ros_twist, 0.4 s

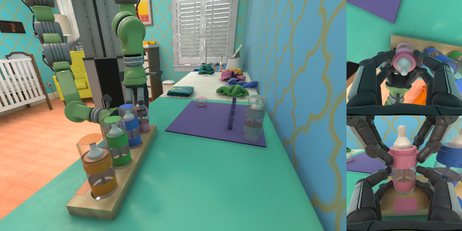R 480 249 58, 24 96 -15, 97 -24 0, 47, tips 19 -32 146, 18 31 145, -18 31 146, -18 -32 146. L 481 255 112, 0 0 -100, 100 -8 0, 36, tips 20 26 145, 18 -26 146, -18 -25 146, -18 26 146. Base. Camera 1030 344 322, -91 5 -40, 7 100 -5

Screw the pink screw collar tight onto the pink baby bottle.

right_twist: {linear: {x: 0.000, y: 0.000, z: 0.000}, angular: {x: 0.00, y: 0.00, z: 0.00}}
right_gripper: {position: 0.052}
right_thumb: {thumb_x: 0.000, thumb_y: -0.028, thumb_z: 0.006}
right_index: {index_x: 0.000, index_y: 0.037, index_z: 0.007}
right_middle: {middle_x: 0.000, middle_y: 0.034, middle_z: 0.006}
right_ring: {ring_x: 0.000, ring_y: -0.038, ring_z: 0.006}
left_twist: {linear: {x: 0.000, y: 0.000, z: 0.002}, angular: {x: 0.00, y: 0.00, z: 0.00}}
left_gripper: {position: 0.041}
left_thumb: {thumb_x: 0.001, thumb_y: 0.028, thumb_z: 0.006}
left_index: {index_x: -0.003, index_y: -0.038, index_z: 0.010}
left_middle: {middle_x: -0.003, middle_y: -0.035, middle_z: 0.008}
left_ring: {ring_x: -0.003, ring_y: 0.036, ring_z: 0.008}
cmd_vel: {linear: {x: 0.000, y: 0.000}, angular: {z: 0.000}}
